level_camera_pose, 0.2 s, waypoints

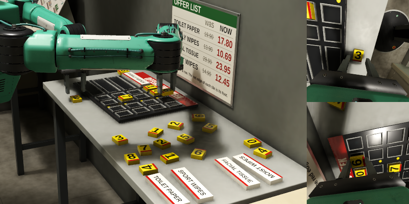R 58 636 1751, 0 100 1, -87 0 -49, 43. L -276 650 1770, 0 100 0, -90 0 -44, 49. Base. Camera 695, 1 37 93, 100 -2 0
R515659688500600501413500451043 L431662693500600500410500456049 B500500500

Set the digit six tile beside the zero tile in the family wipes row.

R515662688500600500413500451034 L431663693
